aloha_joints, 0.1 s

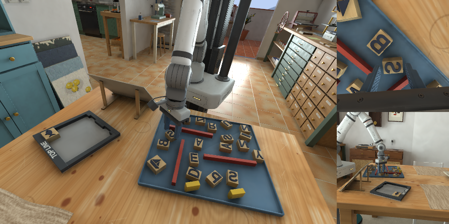R joints -21 29 121 0 30 37, 475 161 42, 1 0 -100, -28 -96 0, 50. Torso joints 422. Base. Camera 865 386 460, -68 -43 -59, -58 81 8
[-0.369, 0.507, 2.112, 0.001, 0.516, 0.653, 0.45, 0.422, 0.000, 0.000, 0.000]

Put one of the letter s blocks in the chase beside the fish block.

[-0.369, 0.520, 2.117, 0.000, 0.498, 0.654, 0.45, 0.422, 0.000, 0.000, 0.000]
